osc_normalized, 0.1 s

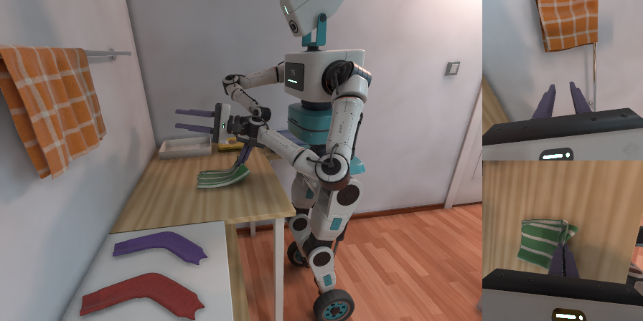R 368 -66 846, 37 -19 -91, -92 5 -38, 3. L 593 131 1128, 97 -18 17, -18 0 98, 37. Base. Camera 518 985 1322, -13 -91 -40, -98 17 -6

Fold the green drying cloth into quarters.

[0.045, -0.002, 0.084, -0.001, -0.059, 0.001, 1.00, 0.000, 0.000, 0.000, 0.000, 0.000, 0.000, 0.42, 0.000, 0.000, 0.000]
